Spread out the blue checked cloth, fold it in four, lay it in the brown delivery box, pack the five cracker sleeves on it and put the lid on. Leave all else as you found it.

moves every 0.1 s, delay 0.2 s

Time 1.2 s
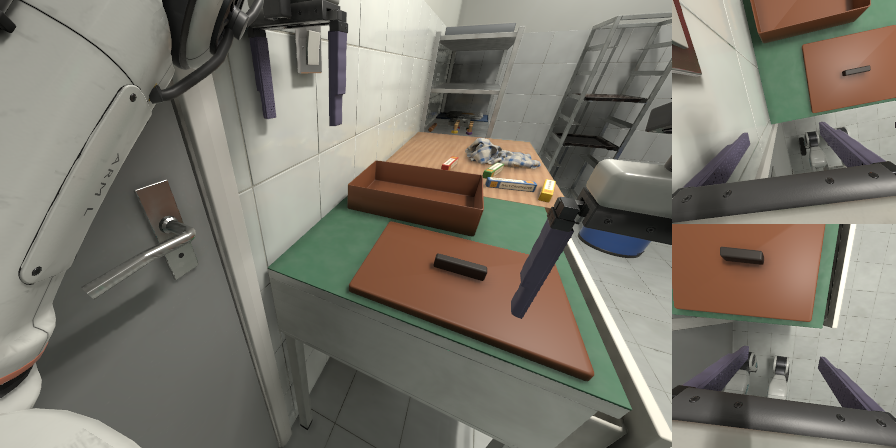C531 R569558290500600500587500450128e609502227 L485517364500600500587500450128e475485298 E530531

hold
E492500
E470499
E439499
E406498
E379497
E361497
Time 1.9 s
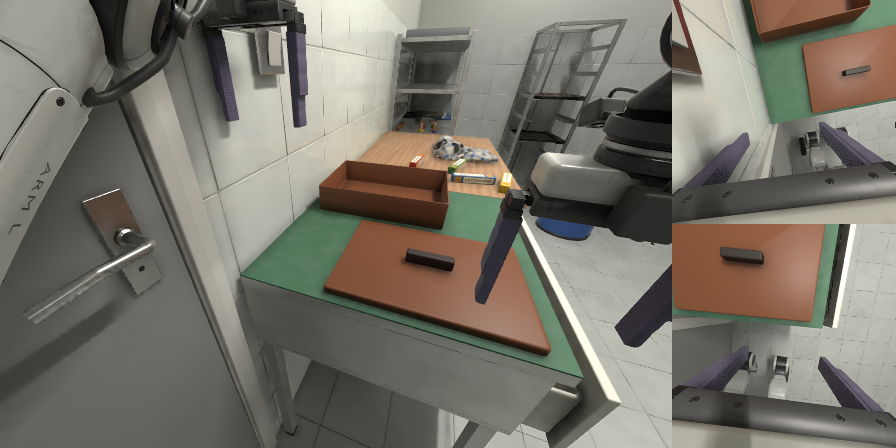C531 R558559300500600500594500465128e607502244 L463517359500600500594500465128e464485293 E521531

E355497
E360497
E377497
E404498
E439499
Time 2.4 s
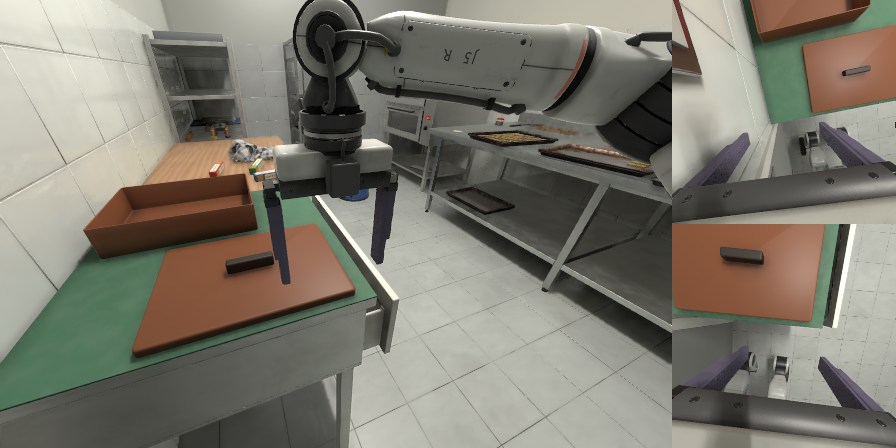C530 R493559319500600500593500538128e567503312 L383517299500600500593500538128e428485250 E478530

hold
hold
hold
hold
hold
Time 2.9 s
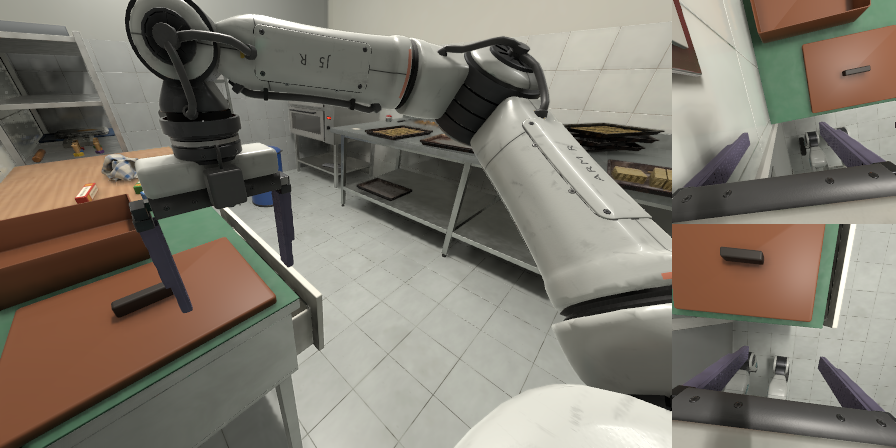C530 R468559314500600500579500562128e541503327 L368517264500600500579500561128e425485230 E462530

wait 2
E512505
E539516
E571529
E595539
E602541
E587535
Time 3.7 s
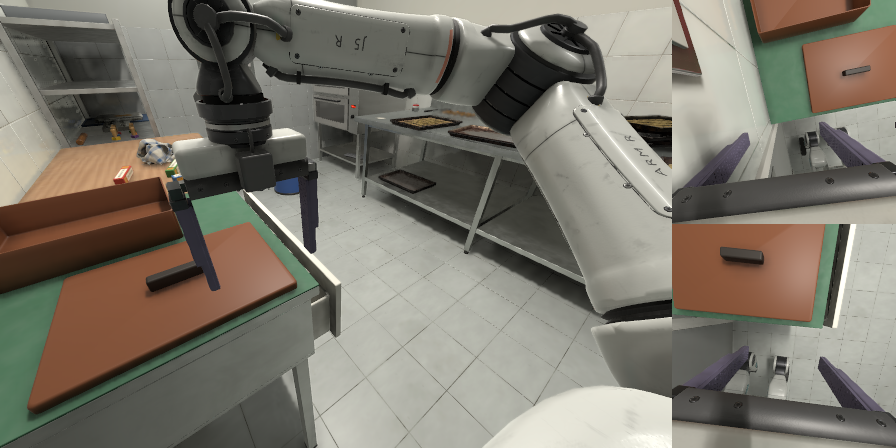C533 R480558318500600500586500550128e554501321 L374516282500600500586500550128e426484240 E470533

E555522
hold
hold
hold
hold
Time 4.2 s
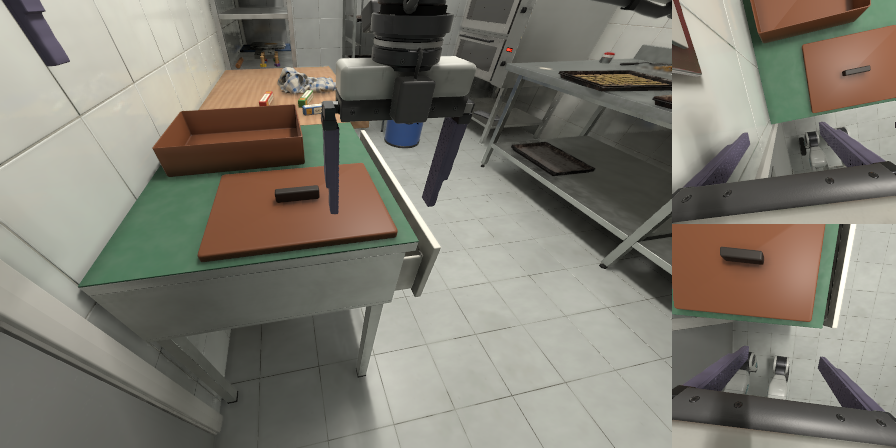C543 R518554320500600500599500512128e587498293 L406512330500600500599500512128e437480271 E493543

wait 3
B500500496
B501500490
B501500482
B501500475
R501500500 L501500500 B501500468
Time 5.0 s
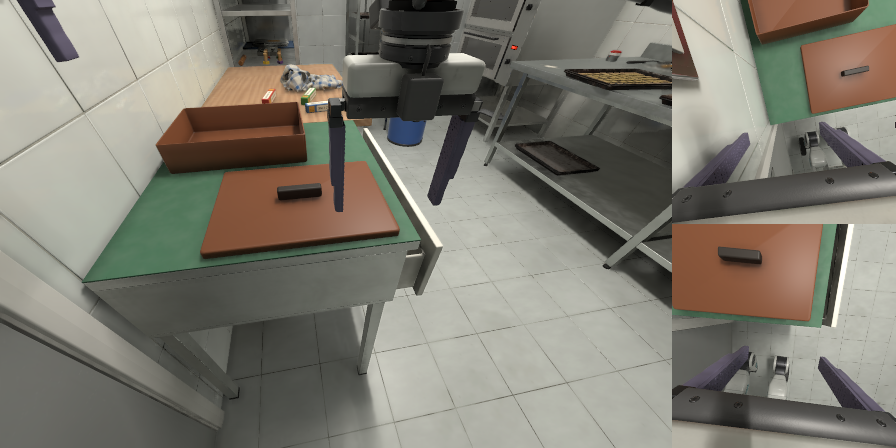C543 R518554320500600500599500511128e588498293 L408512331500600500599500511128e438480272 E494543

B502500461
L501500501 B502500454
B503500449
B503500443
B503500438
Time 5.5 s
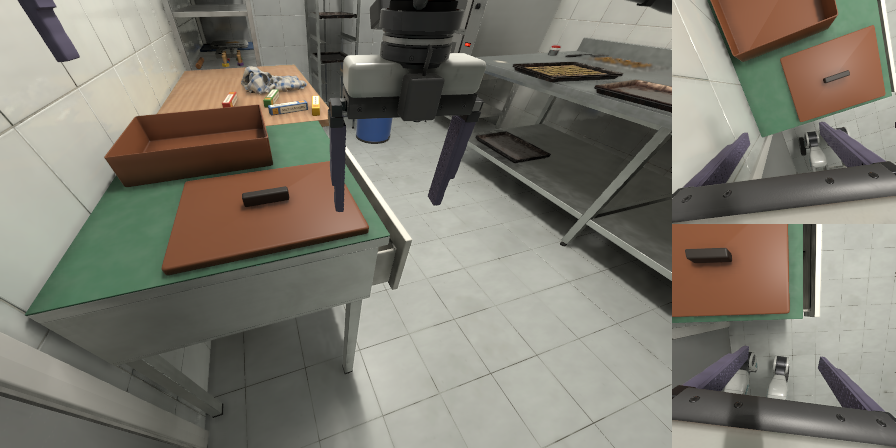C543 R519554320500600500599500511128e588498292 L408512331500600500599500511128e438480272 E494543

R501500500 B503500433
L501499500 B503499430
B504499426
L501500501 B504500423
B504500421
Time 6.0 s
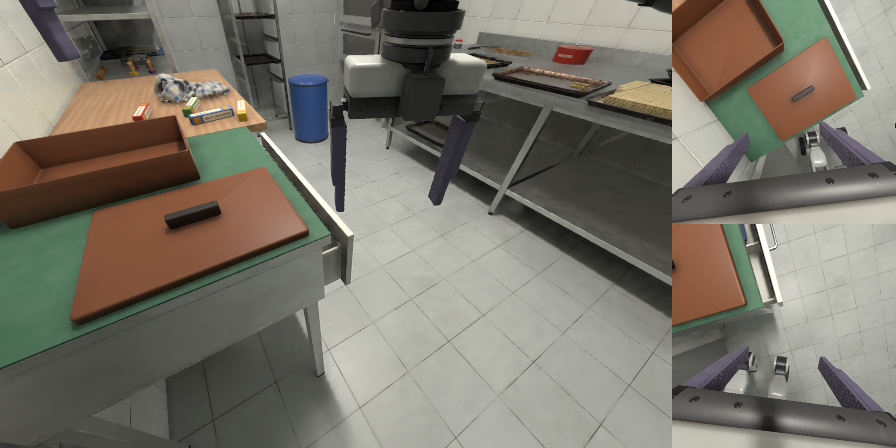C543 R519554320500600500599500511128e588498292 L408512331500600500599500511128e438481272 E494543

B504500420
B504500419
B504500418
B504499418
B504499420
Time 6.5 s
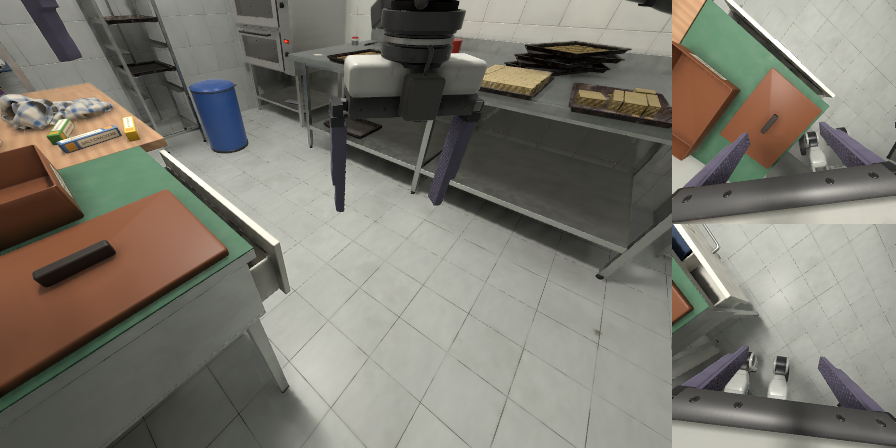C543 R519554320500600500599500511128e588498292 L408512331500600500599500511128e438481272 E494543

B504500422
B503500424
B503500427
B503500431
B504500435
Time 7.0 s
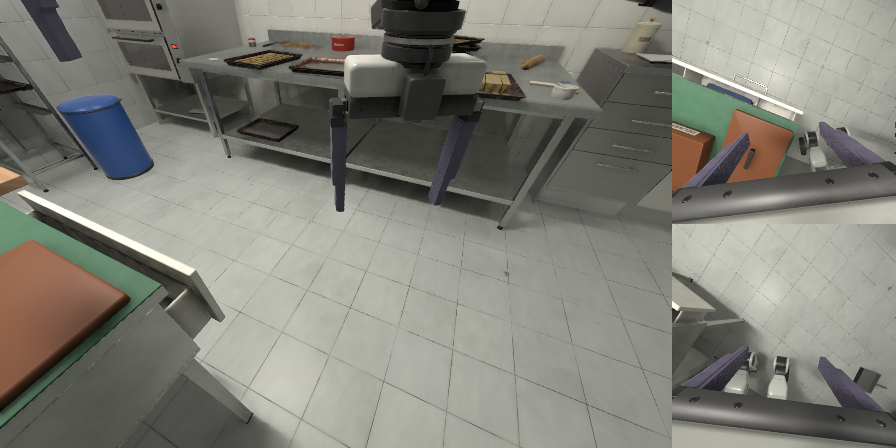C543 R519554320500600500599500511128e588498292 L408512331500600500599500511128e438481272 E494543

L499500499 B503500440
B503500445
B502500451
B502500457
L499500500 B502500464
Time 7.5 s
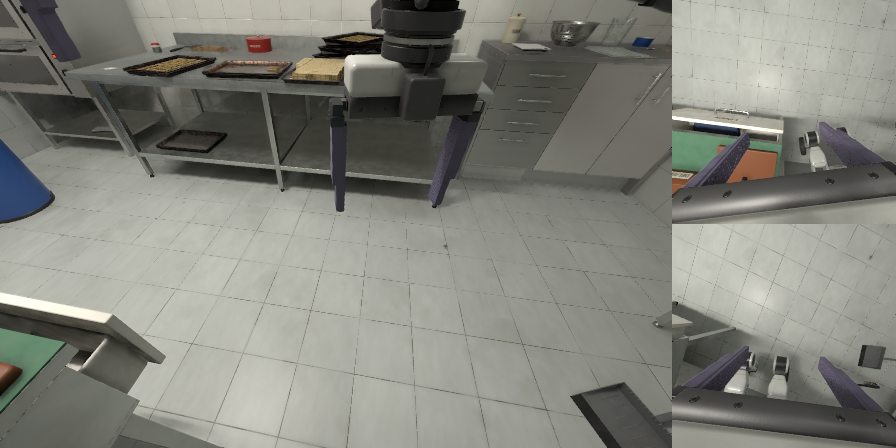C543 R519554320499600500599501511128e588498292 L408512331500600500599500511128e438481272 E494543

R499500500 B502500471
B501500477
B501500484
L499500499 B500500492
R499500500 B502499498
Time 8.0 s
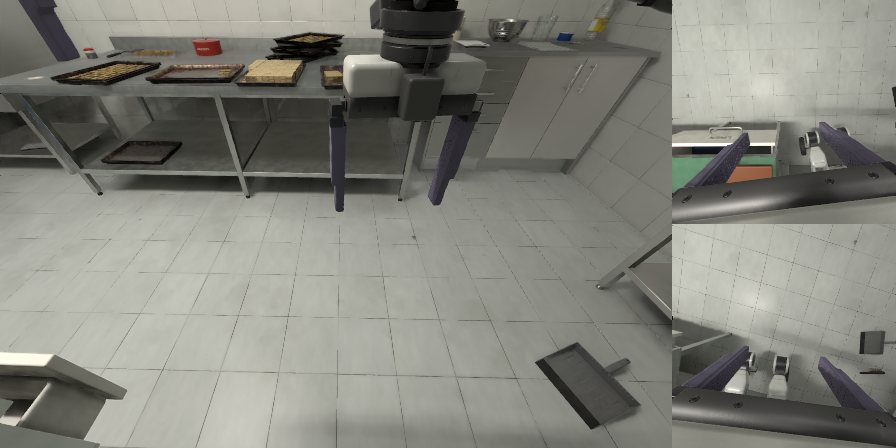C543 R519554320500600500599500511128e588498292 L408512331500600500599500511128e438480272 E494543

B509500501
B519500501
B528500500
B537500500
B545500500
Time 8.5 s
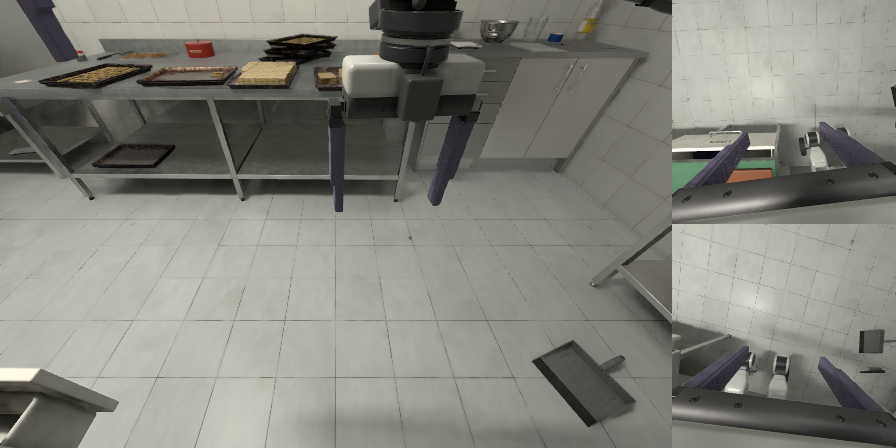C543 R518554320500600500599500511128e588498293 L407512331500600501599500511128e438480272 E494543

B552500500
B557500500
B562500500
B565500500
B566500500
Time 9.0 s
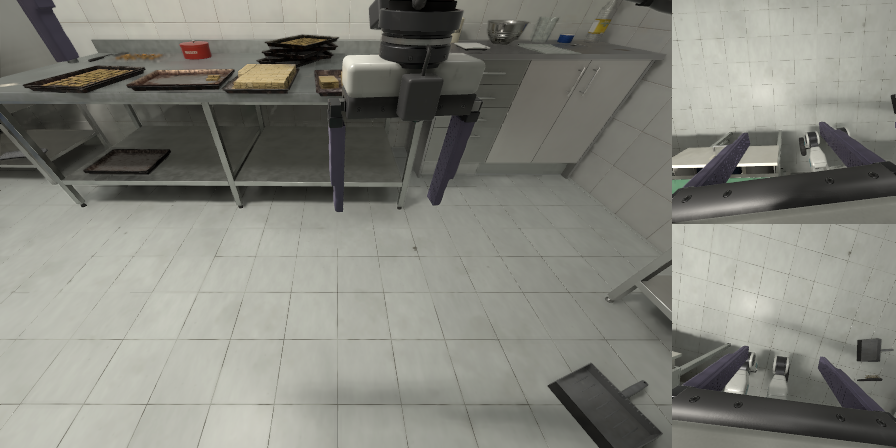C543 R518554320500600500599500511128e588498293 L408512331500600500599500511128e438480272 E494543

B567500500
B566500500
B563500500
B558500500
B553500500
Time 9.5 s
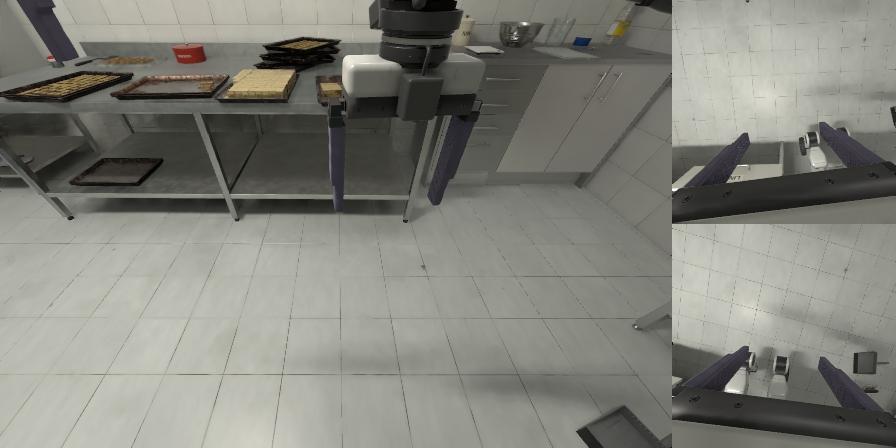C543 R518554320500600500599500511128e588498293 L408512331500600500599500511128e438480271 E494543

B547500500
B540500500
B532500501
B523500501
B513500500
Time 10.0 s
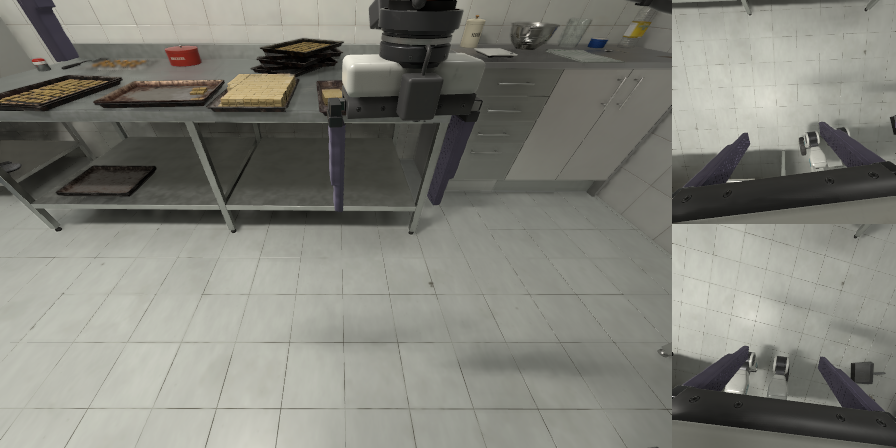C543 R518554320500600500599500511128e588498292 L408512331500600500599500511128e438480271 E494543

B505500500
B504500504
B508500512
B514500519
B520501526
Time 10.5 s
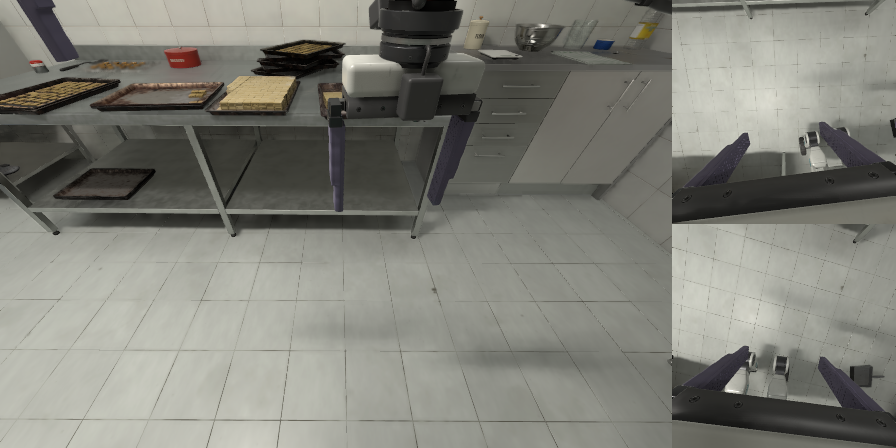C543 R518554320500600500599500511128e587498293 L408512331500600500599500511128e438480272 E494543

L499500500 B525501533
B530501540
R499500500 B535501546
L500501500 B539502551
B542502556
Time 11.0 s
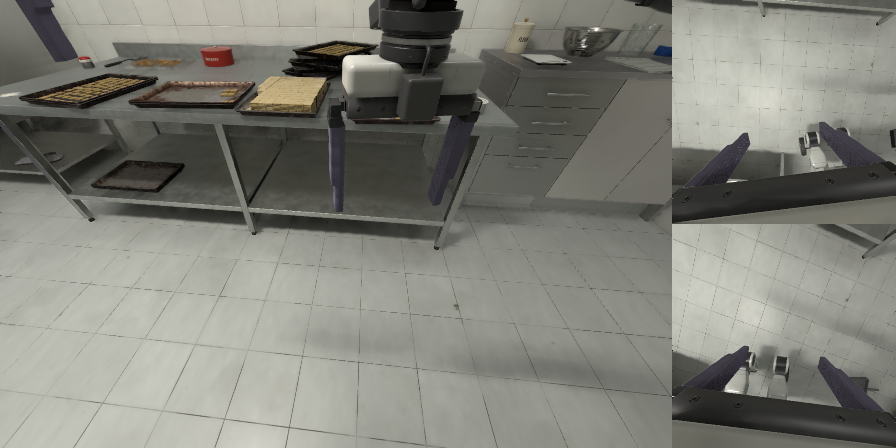C543 R518554320500600500599500511128e588498293 L407512330500600500599500511128e438480272 E494543

L499500500 B546502562
B550503567
R499501501 B553504571
L499501500 B555504574
R499500500 B557504576
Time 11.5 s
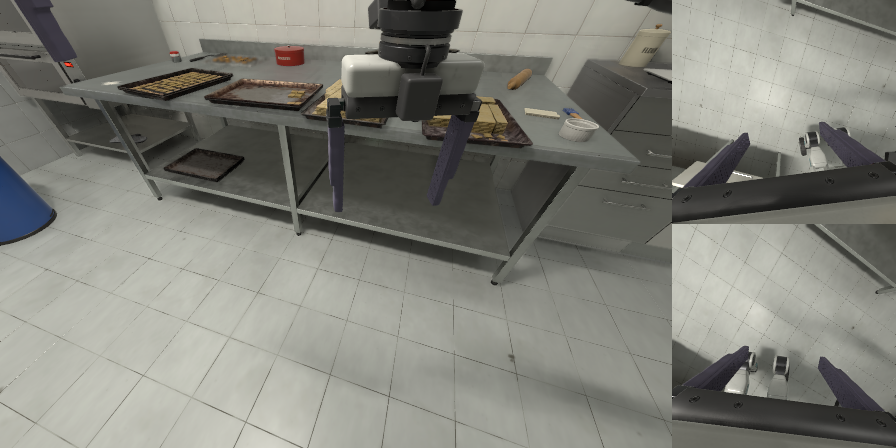C543 R518554320500600500599500511128e587498293 L407512330500600500599500511128e438480271 E494543

B559504579
B560505581
B561505582
L499500499 B561505582
B561504581
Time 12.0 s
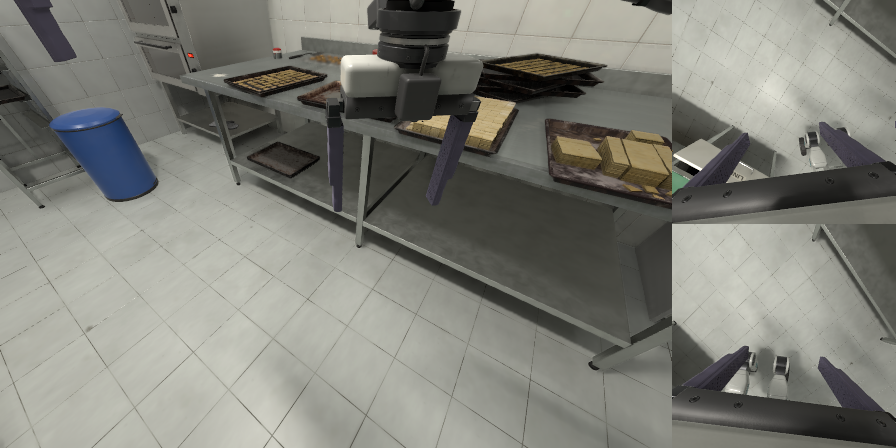C543 R518554320500600500599500511128e584498299 L407512330500600500599500511128e435480273 E494543

B560504580
B559504579
B557505578
B555504575
B553504571
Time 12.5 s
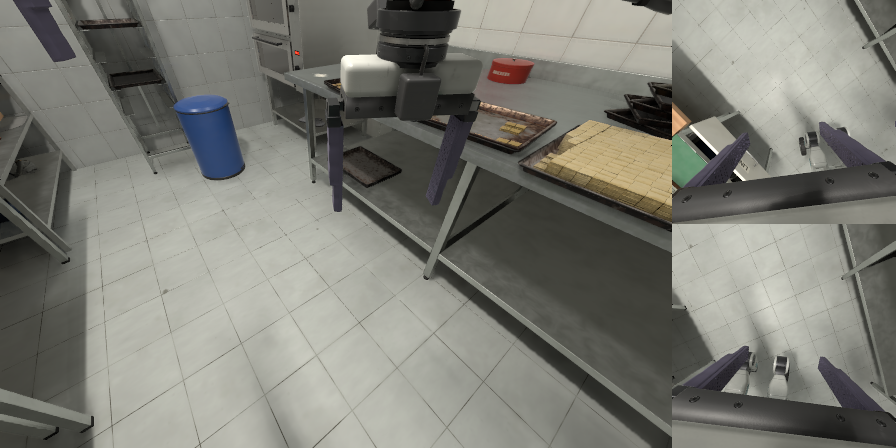C543 R518554320500600500599500511128e587498293 L407512330500600500599500511128e438480271 E494543

B550503567
L500500500 B546503562
B543502557
B539502552
R501500500 L501500500 B534501547
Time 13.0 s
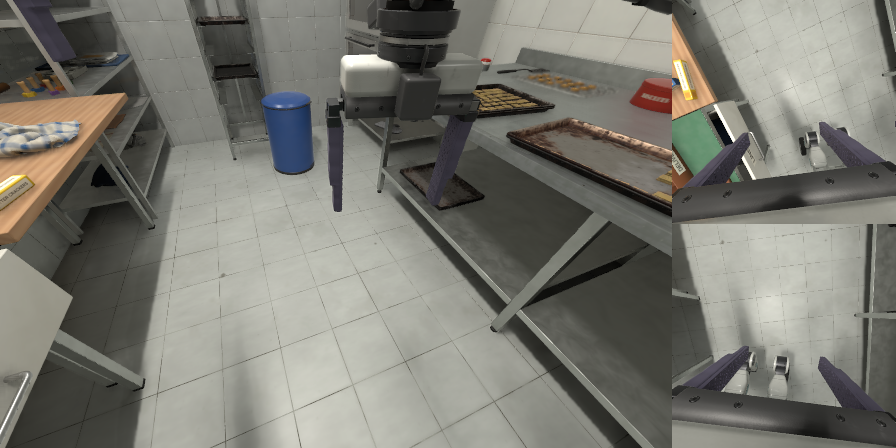C543 R518554320500600500599500511128e587498293 L407512330500600500599500511128e438480271 E494543

B530501540
B525501533
B520500527
B515500520
L501499500 B510500513
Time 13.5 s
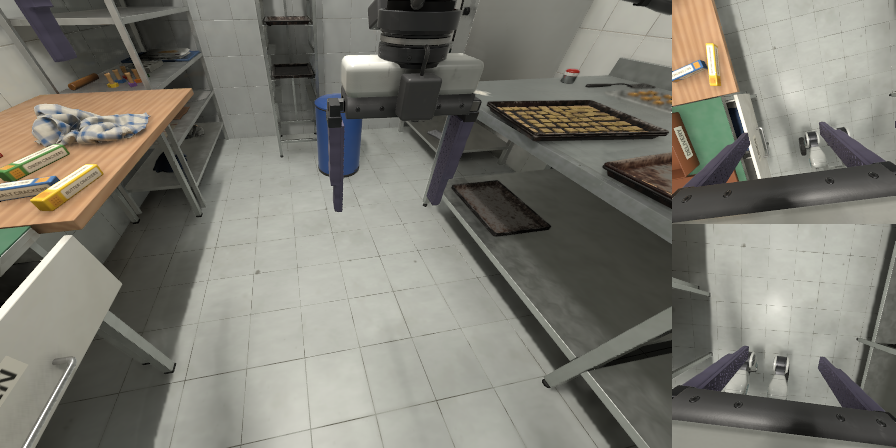C543 R518554320500600500599500511128e587498293 L407512330500600500599500511128e438480271 E494543

R501500499
L501500500 B503500501
B506500500
R500500501 B513500500
B519500500
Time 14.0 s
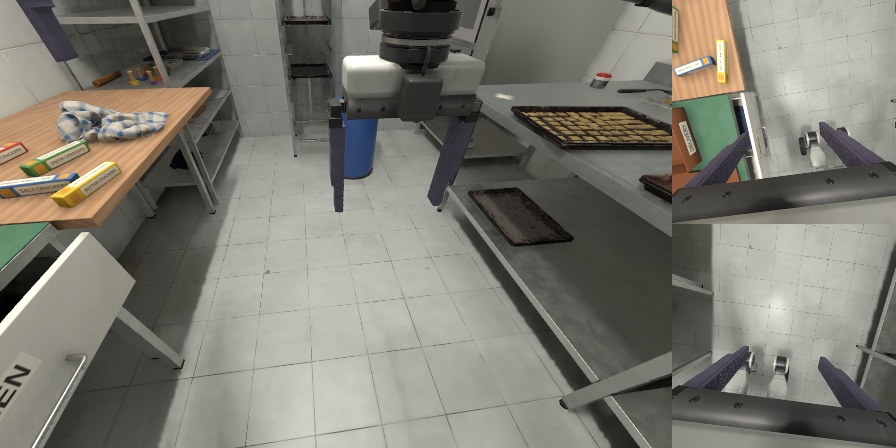C543 R518554320500600500599500511128e588498293 L407512331500600500599500511128e438480272 E494543

B525500500
B530500500
B536500500
B541500499
B545500499
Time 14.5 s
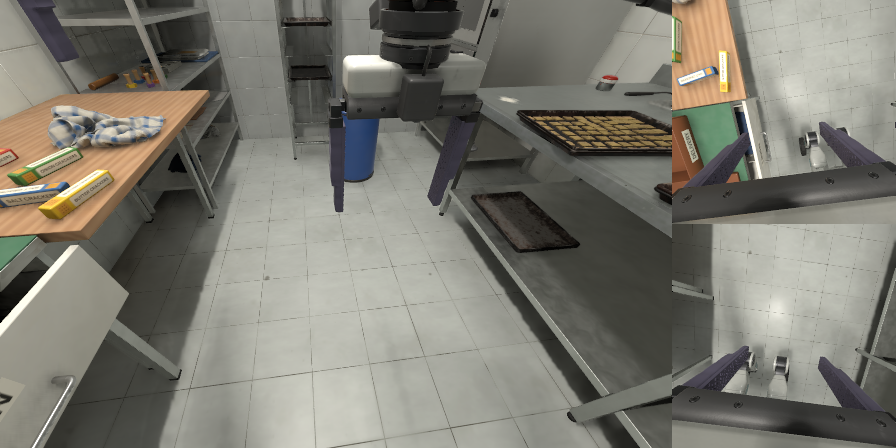C543 R518554320500600500599500511128e588498293 L408512331500600500599500511128e438480272 E494543

B549500500
B553500500
B557500499
B561500499
B564500499
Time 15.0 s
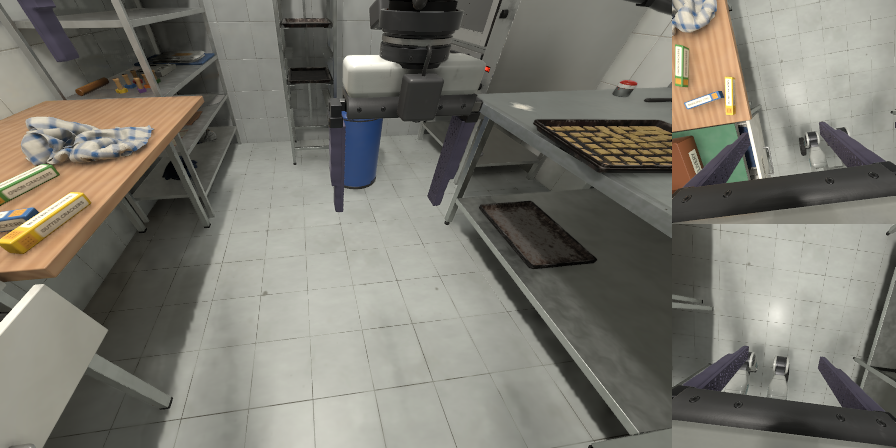C543 R519554320500600500599500511128e588498293 L408512331500600500599500511128e438480272 E494543

B566500499
B568500499
B570500500
B571500500
B571500499
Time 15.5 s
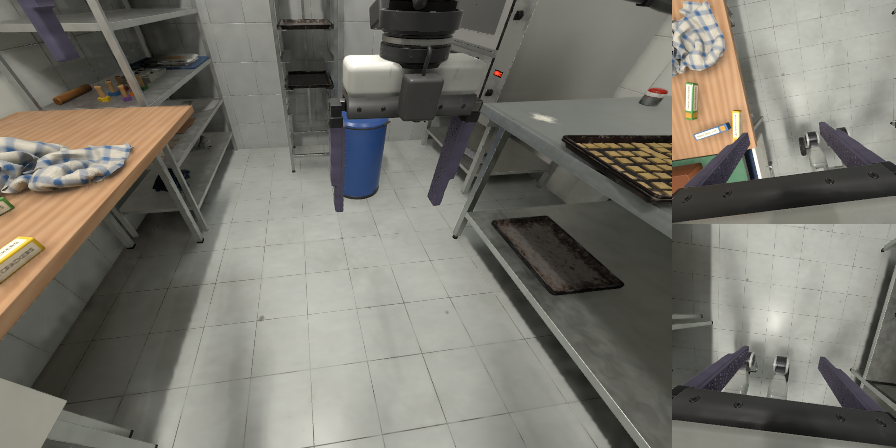C543 R519554320500600500599500511128e588498293 L408512331500600500599500511128e438480272 E494543

B572500499
B572500499
B571500499
B570500499
B568500500
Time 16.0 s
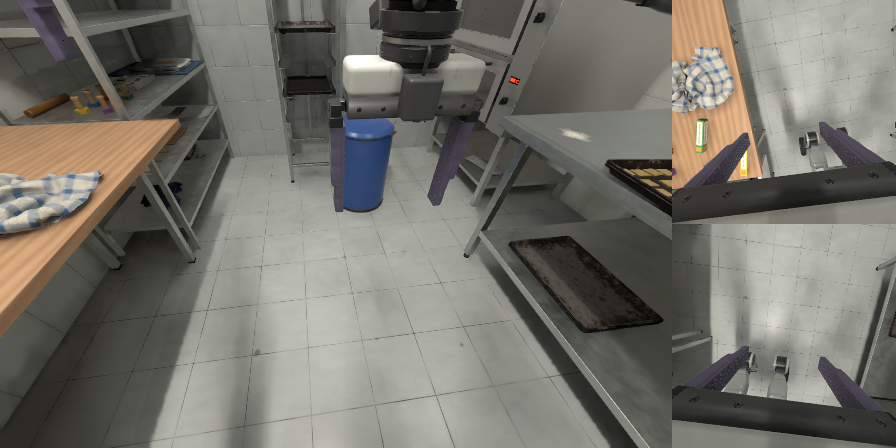C543 R518554320500600500599500511128e588498293 L408512331500600500599500511128e438480272 E494543

B566500500
B564500499
B561500499
B558500499
B554500500
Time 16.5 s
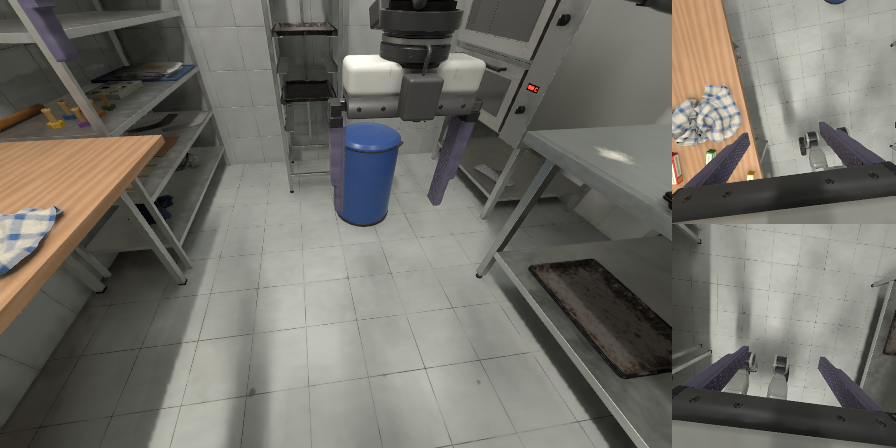C543 R519554320500600500599500511128e588498293 L408512331500600500599500511128e438480272 E494543

B549500500
B545500499
B541500499
B536500500
B530500500
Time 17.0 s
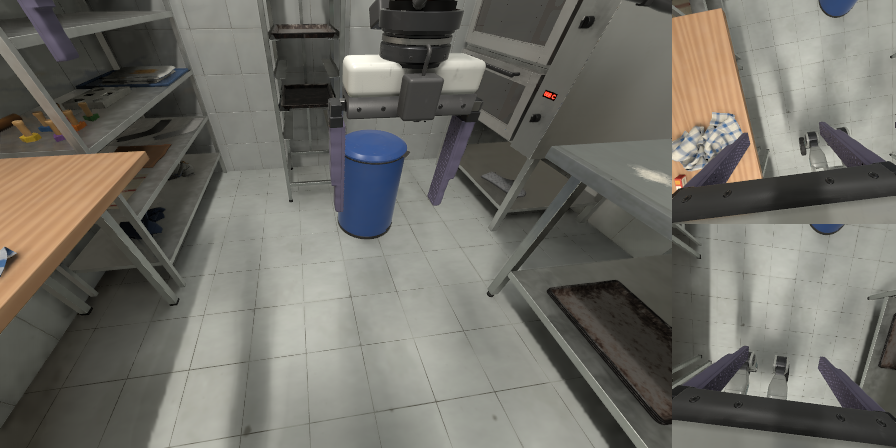C543 R519554320500600500599500511128e588498293 L408512331500600500599500511128e438480272 E494543

B525500500
B519500500
B514500500
B508500500
B503500501
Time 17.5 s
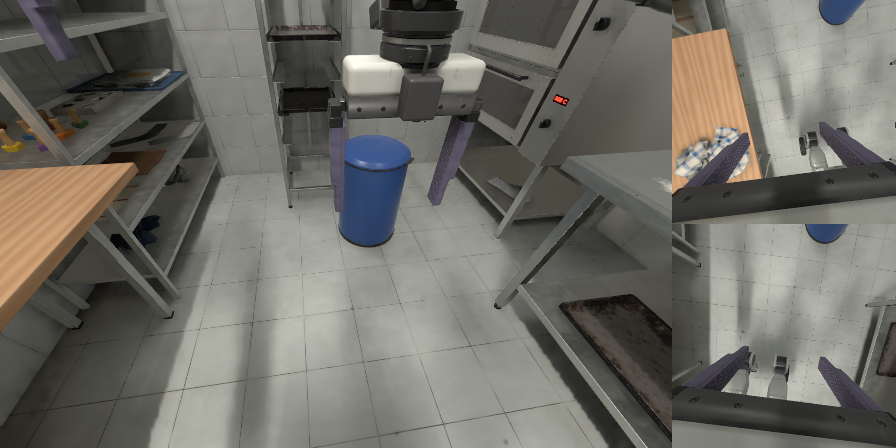C543 R518554320500600500599500511128e588498292 L408512331500600500599500511128e438480271 E494543

B503500507
B507500518
B512500529
R499500501 L498501500 B516500540
R499500501 B520501550
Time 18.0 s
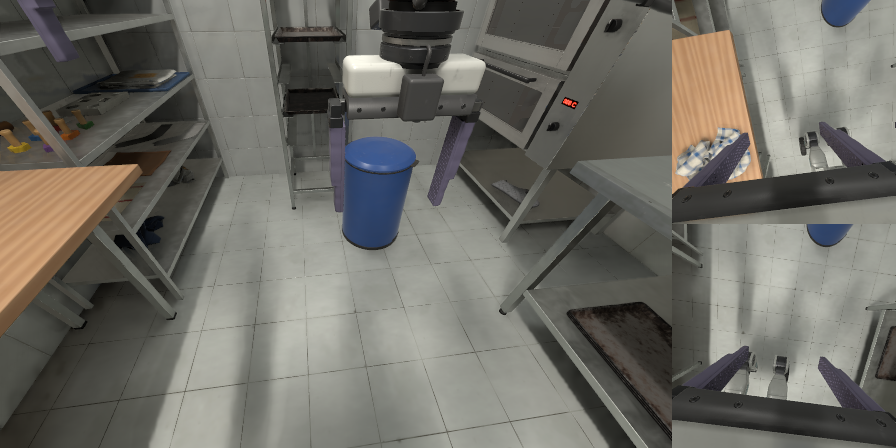C543 R518554320500600500599500511128e588498293 L408512331500600500599500511128e438480272 E494543

B523501558
B526501564
R499500500 B528502569
L499500500 B529502574
B530502576
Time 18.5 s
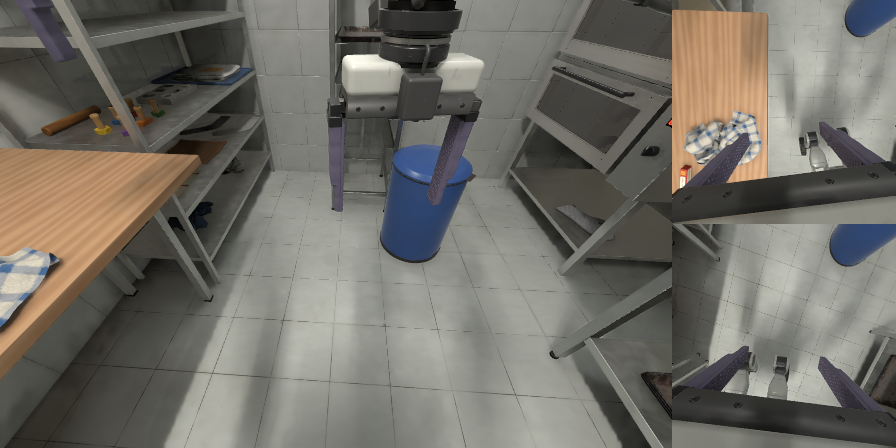C543 R518554321500600500599500511128e587498293 L407512330500600500599500511128e438480271 E494543

B530502576
B529502575
L500500499 B528502572
B527502567
B525502561
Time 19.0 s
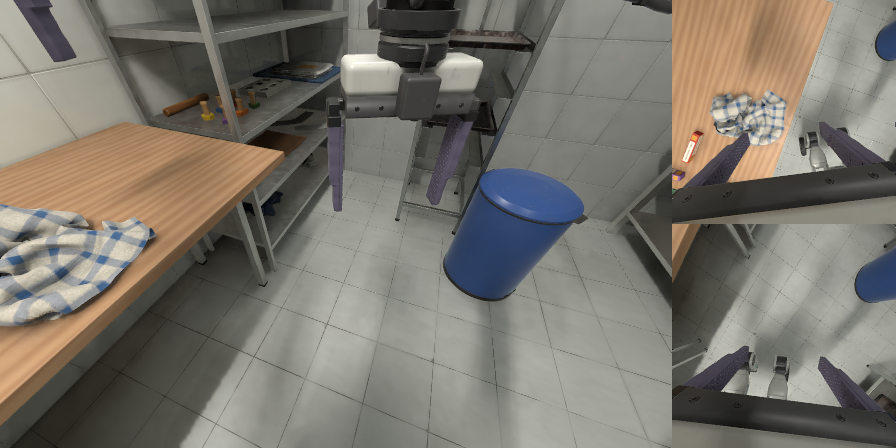C543 R518554320500600500599500511128e587498293 L407512330500600500599500511128e438480271 E494543

B521501554
L501500500 B517501545
R501500499 B514501535
B510500525
R501500500 L501500501 B505500514
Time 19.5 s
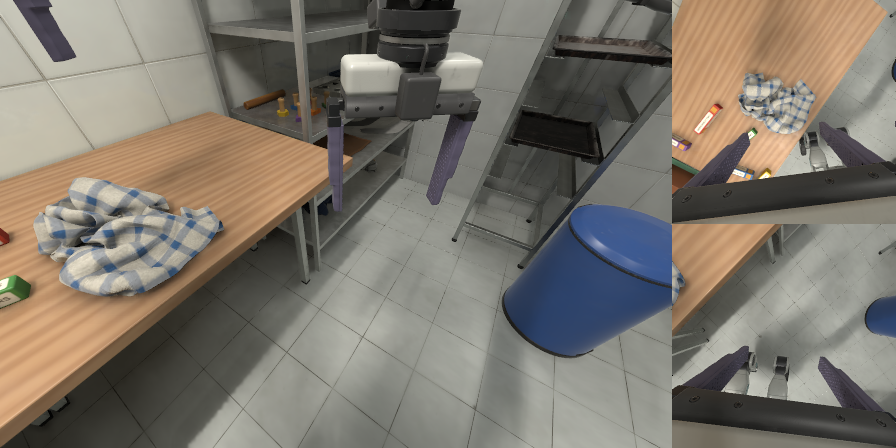C543 R518554320500600500599500511128e586498295 L407512330500600500599500511128e437480271 E494543

hold
hold
hold
hold
R500500500
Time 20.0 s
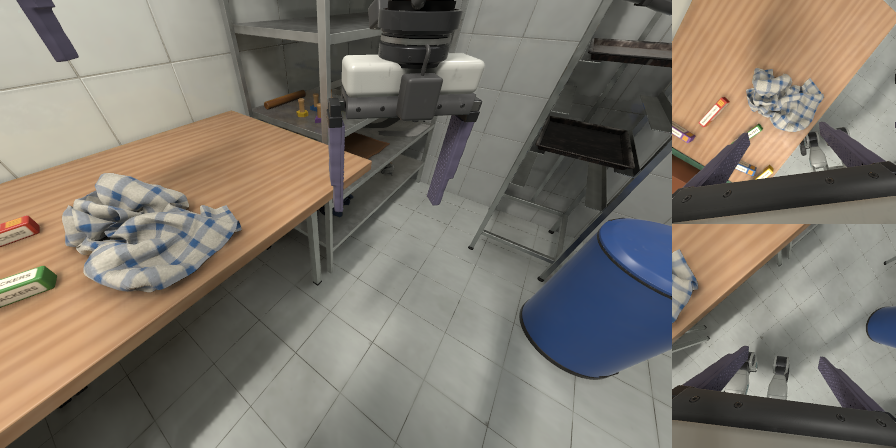C543 R518554320500600500599500511128e587498293 L407512331500600500599500511128e438480272 E494543

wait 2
R500499500 L500499500
R500494500e500494500 L500494500e500494500
R500487500e500487500 L500487500e501486500
R500481500e500481500 L500481500e500481500
R500477500e499479500 L500476500e496481501
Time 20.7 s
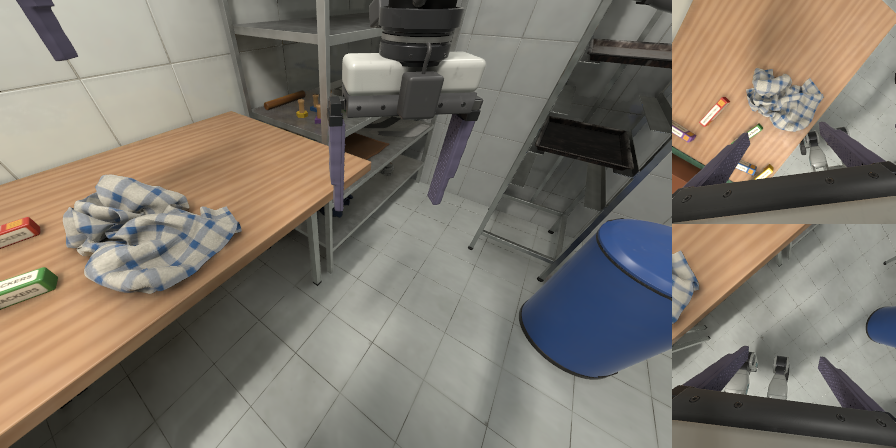C543 R518554320500600500599500511128e588498293 L407512330500600500599500511128e438481272 E494543

R500475500e499478499 L500475500e492479499
R500478500e500479500 L499478500e495479499
R500479500e500479500 L500479500e498479499
R500480500e500480500 L500479500e499479499
R500480500e500480500 L500480500e501480500
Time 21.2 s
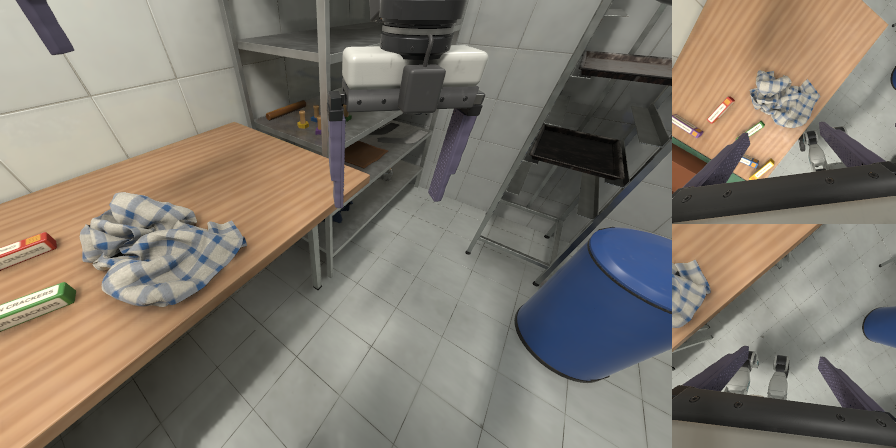C543 R518552320500600500599500511128e587498292 L407511330500600500599500511128e436481271 E494543

R500481500e500480500 L500481500e502481501
R500481500e500480500 L500481501e501481501
R500480500e500480500 L500480500e500480500
R500480500e500480500 L500480500e500480500
R500482500e500481500 L500482500e504481502
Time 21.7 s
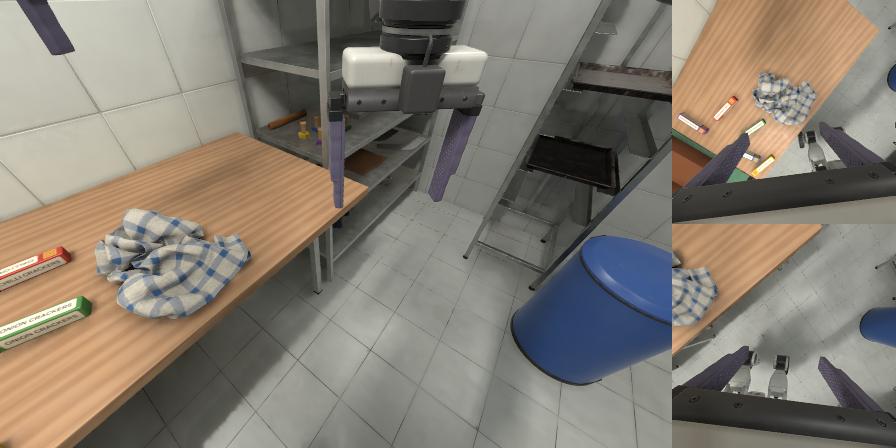C543 R518552320500600500599500511128e587498292 L407511331500600500599500511128e436481271 E494543

R500487500e501482501 L500487500e509480501
R500494500e501490501 L500493501e507487500
Le502496500
hold
hold
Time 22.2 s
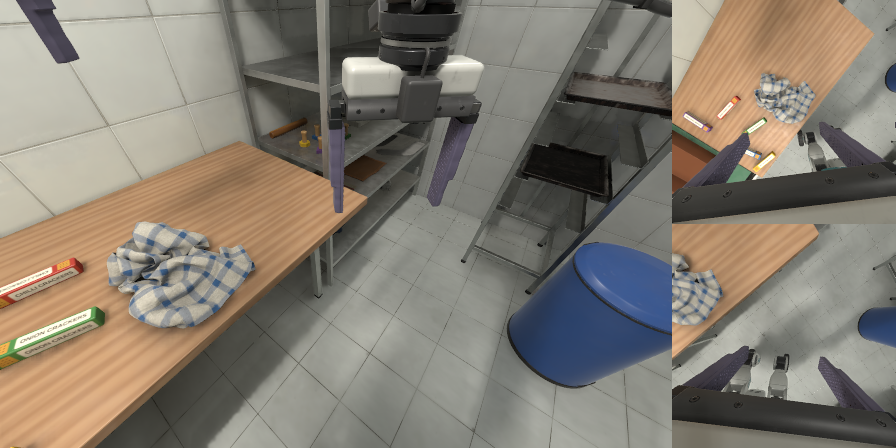C543 R518555320500600500599500511128e587498293 L407513331500600500599500511128e438480272 E494543

hold
hold
L500500499
L499500499
L498500499500499501500
L497500499
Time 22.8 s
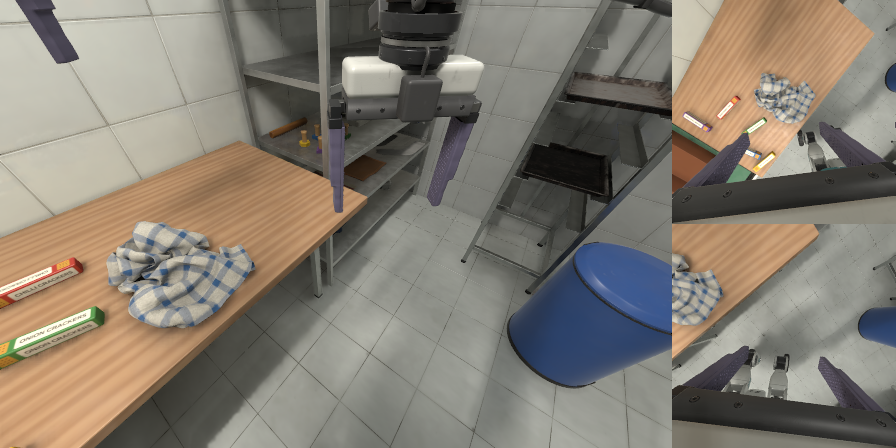C543 R518554320500600500599500511128e588498293 L407513330500600500599500511128e438480272 E494543

L496500499500498501500
L495500498500498501500
L494500497499498501500e500503503
L493499497499497502500e500504503
L493500497500497502500e502503502
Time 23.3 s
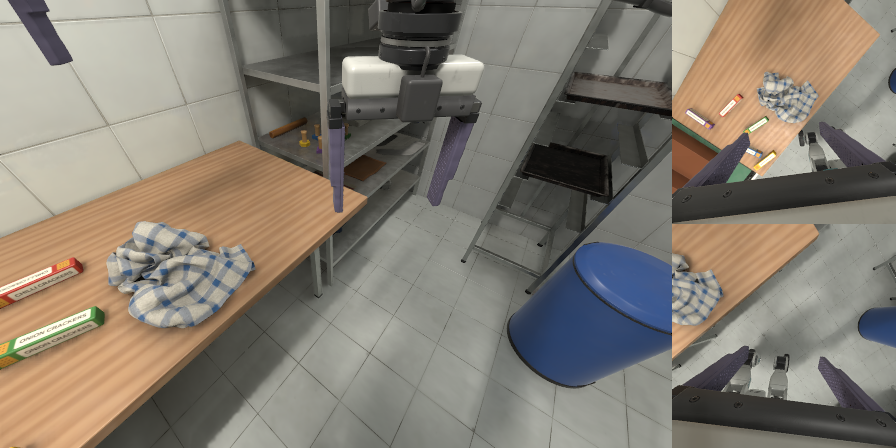C543 R518554320500600500599500511128e588498293 L405513330498600500599502514128e439480271 E494543

L492500496500497502500e502502501
L491499495499496503500e502501502
L490499495499495503500e502501502
L490498495500495503500e503502502
L489497495500495503500e502503502
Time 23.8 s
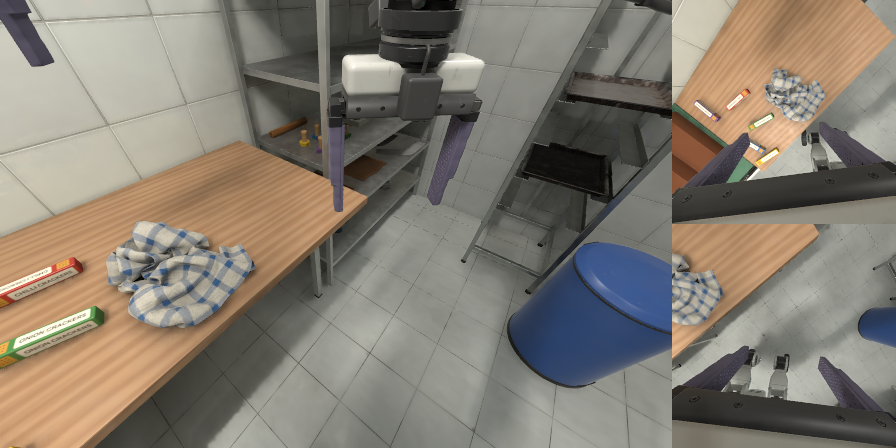C543 R518554320500600500599500511128e588498293 L401512327494600499598506520128e439481273 E494543

L489496494500495504500e503502502
L488496493501495504500e505502502
L488495492501495504500e505503502
L488493492501494505500e504502503
L488491492501494505500e504502502
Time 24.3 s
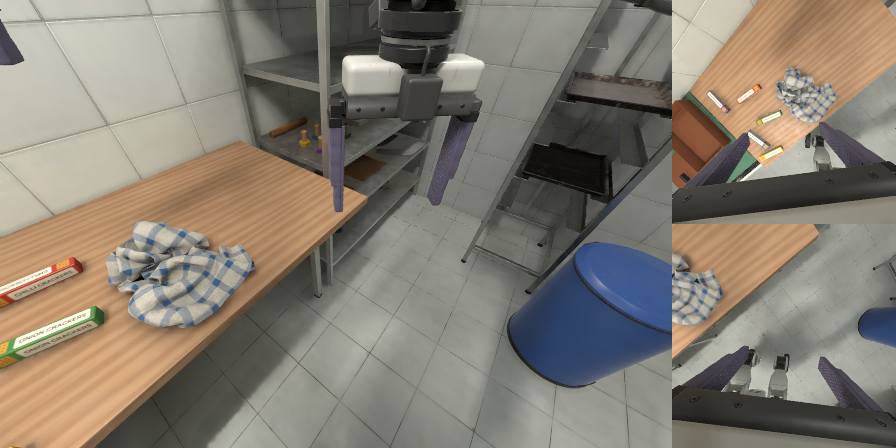C543 R518554320500600500599500511128e588498293 L394510324487599499595512530128e441482274 E494543

L488490491501494506500e505503503
L489489491502494506500e506503503
L489487491503493506500e506504502
L489485490503493507500e506503503
L491484490503494508500e507504503
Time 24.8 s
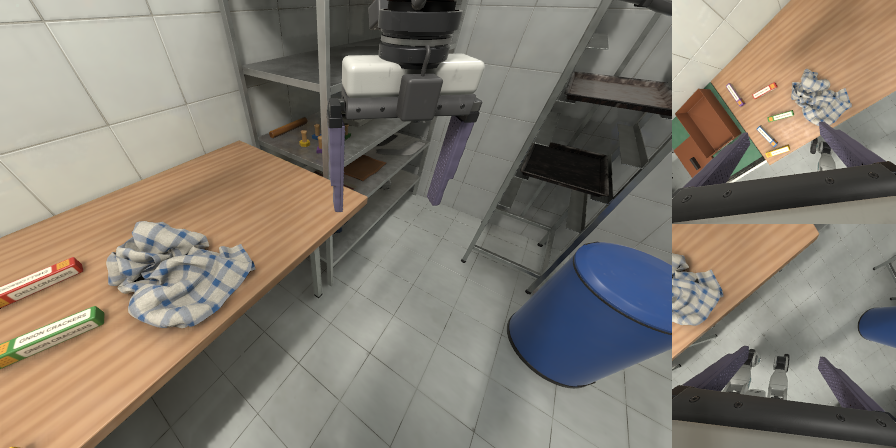C543 R518554320500600500599500511128e588498293 L388505319477597500589521541128e444484275 E494543

L492482489503494508500e507504503
L493480489504494508500e506504503
L493480490505494509500e507505503
L493481493505494509500e505508504
L492483496506494509500e502509507
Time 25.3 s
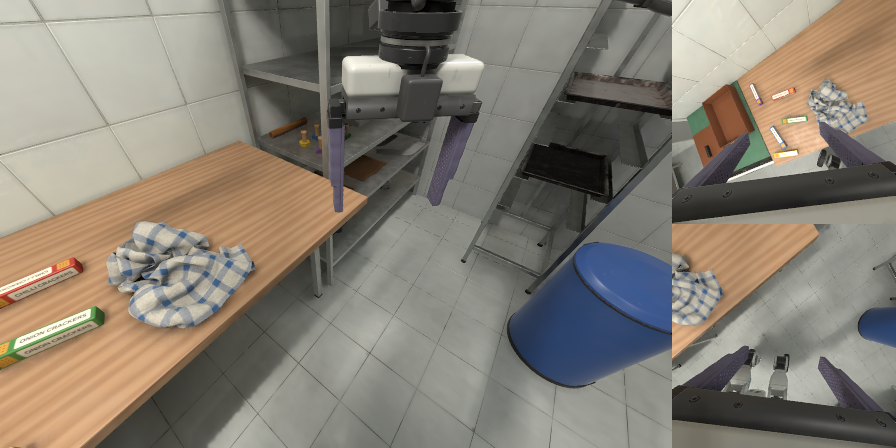C543 R518554320500600500599500511128e588498293 L383495313463593503579530554128e447486277 E494543

L489487499506495509500e501512509
L487489502507495509500e498514511
L487490505508496510500e496517513
R500500500 L488489508508497511500e496519512
L491486510507498512500e496519511
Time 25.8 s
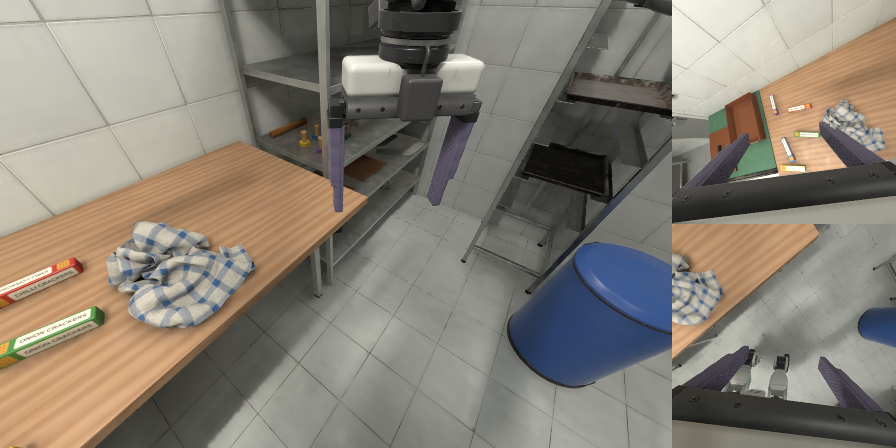C543 R518554320500600500599500511128e588498293 L378487312446584510567535565128e448491281 E494543

L495483512507499514500e496520512
L499482514507500515500e496522512
L503481517506502516500e496523511
L509479520505504517500e496524510
L516479524505506518500e496525510
